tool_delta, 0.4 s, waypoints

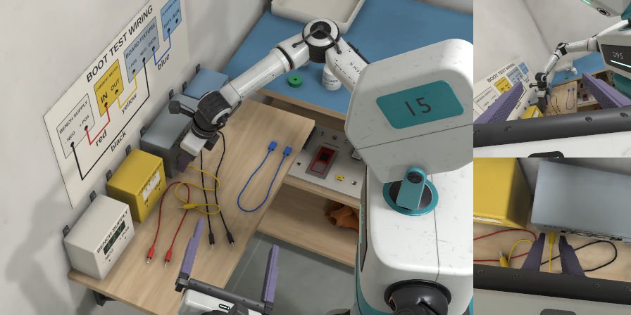R -155 1382 1189, -33 93 16, 43 0 90, 30. L -16 1025 697, 17 7 98, 93 32 -19, 128. Camera 1427, -1 75 66, 100 1 0

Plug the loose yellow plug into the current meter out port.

R498499485500501500500 L500500500
